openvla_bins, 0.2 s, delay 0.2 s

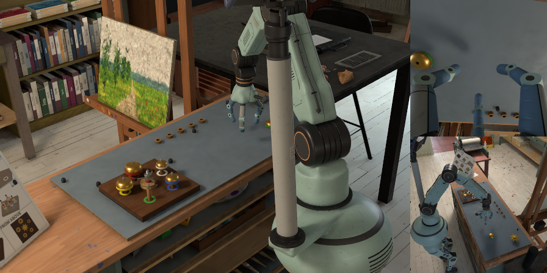R 138 -51 1907, 3 87 49, -95 18 -27, 76, tips 0 -46 147, 40 23 146, -40 23 146. Base. Camera 1877, -3 -87 -49

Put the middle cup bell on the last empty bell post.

155 118 149 129 134 132 136 128 128 128 128 128 128 128 128 128 128 128 128
